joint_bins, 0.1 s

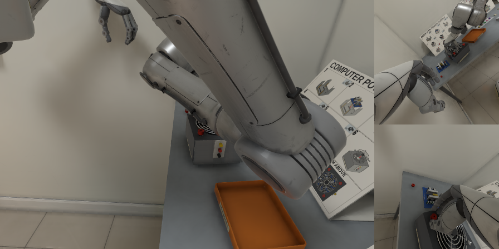R joints 29 31 -66 116 1 -84 76, 532 -68 114, 4 2 -100, 100 4 4, 23, tips 15 31 134, 26 70 135, 7 70 135, -11 44 71. L joints 15 39 -4 133 65 -94 -9, 502 257 270, 0 0 -100, -56 83 0, 49, tips 13 -18 134, 25 -84 135, 6 -84 135, -11 -84 131. Torso joints 850. Base. Camera -1 -447 438, 69 52 -50, 63 -77 7

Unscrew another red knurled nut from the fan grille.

127 114 132 118 121 104 147 56 128 128 128 128 128 128 128 128 128 128 128 128 128 128 128 128 128 128 128 122 128 128 128 128 128 128 128 128 128 128 128 128 128 128 128 128
